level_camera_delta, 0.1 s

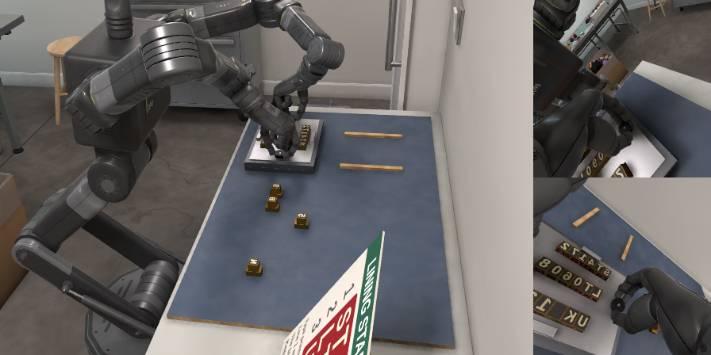R -1 735 1234, 0 100 1, 97 0 -23, 20, tips 16 29 124, 24 64 125, 6 63 125, -11 43 56, -22 42 51. L 35 735 1420, 0 100 -1, 87 -1 -49, 19, tips 16 -31 124, 24 -63 125, 7 -65 125, -10 -43 56, -22 -41 51. Base. Camera 1670, -2 55 84, 100 5 0

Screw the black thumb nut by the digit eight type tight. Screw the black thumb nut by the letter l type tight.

R500499501499535500485t503511497i499495498m500496499r500500500l501499501 L497499497501535501485t496485495i499507498m500506497r500500500l500500500 B500500500
